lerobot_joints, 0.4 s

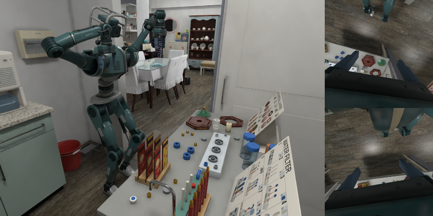R joints 165 70 -117 134 139 -105 66, 218 -259 1244, 0 0 -100, 0 100 0, 110. L joints 150 20 -119 82 -36 97 -129, 403 98 1340, 0 0 -100, 0 100 0, 110. Torso joints 465. Base. Camera 1012 -1203 1436, -38 85 -37, 91 41 1
{"right_j1.pos": 165.1, "right_j2.pos": 69.6, "right_j3.pos": -116.6, "right_j4.pos": 134.3, "right_j5.pos": 139.0, "right_j6.pos": -105.4, "right_j7.pos": 65.5, "right_grip.pos": 100, "left_j1.pos": 149.9, "left_j2.pos": 19.9, "left_j3.pos": -119.1, "left_j4.pos": 81.7, "left_j5.pos": -35.9, "left_j6.pos": 97.4, "left_j7.pos": -129.5, "left_grip.pos": 100, "t1.pos": 464.6, "forward.pos": 0.0, "left.pos": 0.0, "turn_left.pos": 0.0}

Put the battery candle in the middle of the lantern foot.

{"right_j1.pos": 164.9, "right_j2.pos": 69.4, "right_j3.pos": -116.7, "right_j4.pos": 134.1, "right_j5.pos": 138.8, "right_j6.pos": -105.3, "right_j7.pos": 65.4, "right_grip.pos": 100, "left_j1.pos": 149.7, "left_j2.pos": 19.7, "left_j3.pos": -119.2, "left_j4.pos": 81.4, "left_j5.pos": -35.9, "left_j6.pos": 97.4, "left_j7.pos": -129.7, "left_grip.pos": 100, "t1.pos": 464.6, "forward.pos": 57.9, "left.pos": -22.1, "turn_left.pos": 0.3}
